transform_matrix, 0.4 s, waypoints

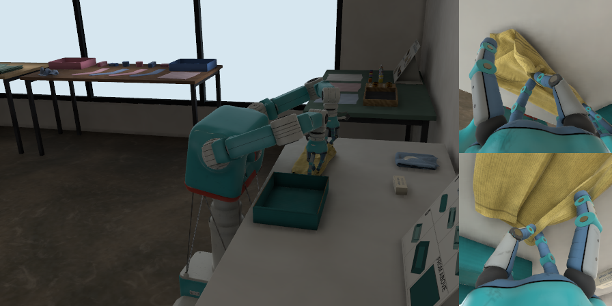R 419 -40 39, 0 -1 -100, 98 -20 0, 0, tips 0 -8 125, 76 0 122, 0 5 127, -75 0 122. L 439 164 82, -1 0 -100, 99 -11 -1, 0, tips 0 6 124, 75 0 122, 0 -7 123, -83 0 119. Base. Camera 699 -1791 781, -33 88 -35, 94 34 -4
right matrix: 0.197 0.980 0.001 0.419 0.980 -0.197 -0.007 -0.040 -0.007 0.002 -1.000 0.039; gripper: 0.000; thumb: 0.000 -0.008 0.125; index: 0.076 0.000 0.122; middle: 0.000 0.005 0.127; ring: -0.075 0.000 0.122
left matrix: 0.114 0.993 -0.006 0.439 0.993 -0.114 0.003 0.164 0.002 -0.006 -1.000 0.082; gripper: 0.000; thumb: 0.000 0.006 0.124; index: 0.075 0.000 0.122; middle: 0.000 -0.007 0.123; ring: -0.083 0.000 0.119
base: 0.000 0.000 0.000

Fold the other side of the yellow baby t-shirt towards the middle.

right matrix: 0.198 0.980 -0.005 0.411 0.980 -0.198 -0.011 -0.039 -0.012 -0.003 -1.000 0.037; thumb: 0.000 0.019 0.106; middle: 0.000 -0.034 0.097; ring: -0.076 0.000 0.121
left matrix: 0.104 0.995 -0.004 0.417 0.995 -0.104 0.002 0.167 0.001 -0.004 -1.000 0.072; thumb: 0.000 -0.018 0.106; index: 0.076 0.000 0.121; middle: 0.000 0.024 0.098; ring: -0.085 0.000 0.117
base: 0.000 0.000 -0.001
